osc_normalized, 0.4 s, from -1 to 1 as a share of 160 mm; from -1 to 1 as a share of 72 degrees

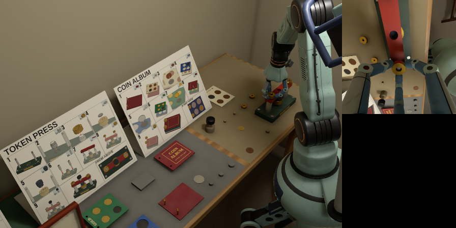R 62 -344 119, 0 0 -100, -26 96 0, 29, tips 0 -23 146, 19 11 146, -20 11 146. Base. Camera 343 1015 1132, 8 -76 -65, -99 -10 0

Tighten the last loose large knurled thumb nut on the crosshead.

[0.000, -0.001, -0.003, -0.001, 0.007, 0.501, 0.38, 0.000, -0.035, 0.007, 0.035, 0.023, 0.002, -0.033, 0.019, 0.002, 0.000, 0.000, 0.000]
